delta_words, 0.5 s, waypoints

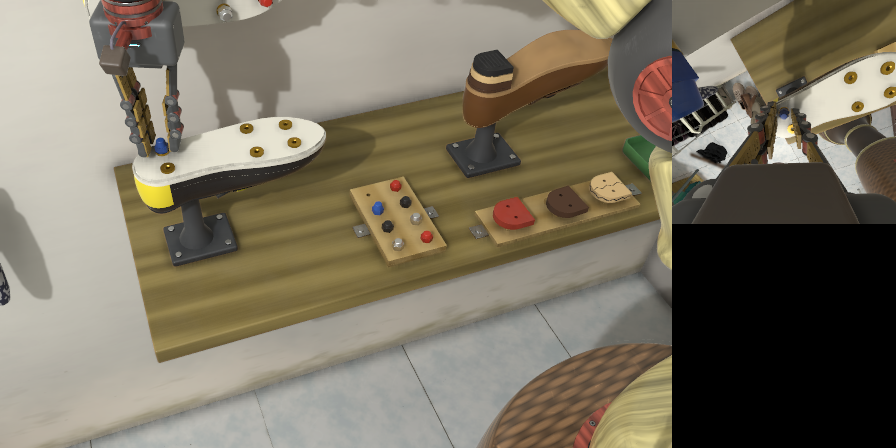R -220 594 720, -1 100 0, 100 1 -5, 23. Camera 787, 1 72 69, 100 -1 0

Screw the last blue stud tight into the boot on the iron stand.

R right 30 up 40 tipaway 0
